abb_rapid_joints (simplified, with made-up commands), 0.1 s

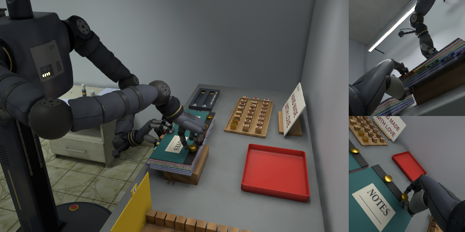R joints 78 20 -89 85 51 -60 52, 621 5 896, 0 0 -100, 93 36 0, 11, tips 16 28 124, 16 62 125, 6 45 63, -10 43 56, -22 42 51. L joints 28 32 -90 92 -88 -90 120, 501 114 848, 99 2 -17, -17 -1 -99, 34, tips 15 -21 124, 23 -71 125, 7 -71 125, -11 -43 55, -22 -42 51. Torso joints 684. Base. Camera 846 -816 1433, -29 84 -45, 95 32 -2
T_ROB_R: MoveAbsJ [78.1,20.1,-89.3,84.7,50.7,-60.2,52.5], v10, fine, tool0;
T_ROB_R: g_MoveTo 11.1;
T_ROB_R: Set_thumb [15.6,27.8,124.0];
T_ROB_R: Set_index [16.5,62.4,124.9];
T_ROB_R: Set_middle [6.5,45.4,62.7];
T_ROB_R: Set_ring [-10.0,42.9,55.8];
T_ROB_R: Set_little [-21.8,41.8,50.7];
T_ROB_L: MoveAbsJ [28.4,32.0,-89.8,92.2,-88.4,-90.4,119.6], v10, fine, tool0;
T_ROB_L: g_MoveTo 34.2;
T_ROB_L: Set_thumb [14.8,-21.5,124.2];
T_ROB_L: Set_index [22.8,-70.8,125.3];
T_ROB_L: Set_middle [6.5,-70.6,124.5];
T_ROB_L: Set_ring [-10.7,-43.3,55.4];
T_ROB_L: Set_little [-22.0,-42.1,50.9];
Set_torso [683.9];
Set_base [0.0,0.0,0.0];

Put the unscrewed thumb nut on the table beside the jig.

T_ROB_R: MoveAbsJ [78.3,20.3,-89.1,85.2,50.9,-60.5,52.5], v20, fine, tool0;
T_ROB_R: g_MoveTo 0.0;
T_ROB_R: Set_thumb [17.8,42.9,119.9];
T_ROB_R: Set_index [18.3,47.5,119.9];
T_ROB_R: Set_middle [6.5,45.4,62.6];
T_ROB_R: Set_ring [-10.2,43.2,55.7];
T_ROB_R: Set_little [-21.4,41.8,50.6];
T_ROB_L: MoveAbsJ [28.3,32.3,-89.8,92.8,-88.2,-90.3,119.2], v30, fine, tool0;
T_ROB_L: g_MoveTo 19.2;
T_ROB_L: Set_thumb [19.2,-68.4,102.2];
T_ROB_L: Set_index [20.6,-47.6,118.2];
T_ROB_L: Set_middle [5.1,-49.7,115.6];
T_ROB_L: Set_ring [-10.0,-43.7,54.9];
T_ROB_L: Set_little [-21.5,-42.1,50.9];
